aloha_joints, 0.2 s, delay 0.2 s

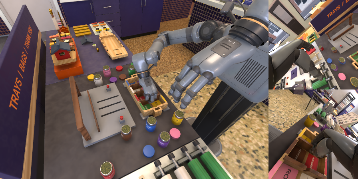R joints 17 62 -22 125 92 -73 -42, 441 -163 47, -1 2 -100, 3 100 2, 0, tips 16 39 123, 24 55 124, 6 55 124, -14 43 57. L joints 93 68 -51 129 84 -98 81, 483 72 375, 0 0 -100, -100 0 0, 96, tips 17 13 122, 29 -106 123, 6 -107 125, -18 -107 121. Torso joints 642. Base. Camera 726 222 620, -30 -62 -73, -91 43 1
[1.631, 1.185, -0.899, 2.251, 1.467, -1.711, 1.409, 1.00, 0.017, 0.013, 0.122, 0.029, -0.106, 0.123, 0.006, -0.107, 0.125, -0.018, -0.107, 0.121, 0.299, 1.081, -0.391, 2.188, 1.603, -1.273, -0.736, 0.00, 0.016, 0.039, 0.123, 0.024, 0.055, 0.124, 0.006, 0.055, 0.124, -0.014, 0.043, 0.057, 0.642, 0.000, 0.000, 0.000]

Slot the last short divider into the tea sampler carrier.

[1.631, 1.186, -0.898, 2.251, 1.467, -1.712, 1.409, 1.00, 0.017, 0.013, 0.122, 0.029, -0.106, 0.123, 0.006, -0.107, 0.125, -0.018, -0.107, 0.121, 0.307, 1.087, -0.381, 2.197, 1.613, -1.282, -0.723, 0.04, 0.016, 0.037, 0.123, 0.024, 0.057, 0.124, 0.006, 0.058, 0.124, -0.013, 0.043, 0.056, 0.642, 0.000, 0.000, 0.000]
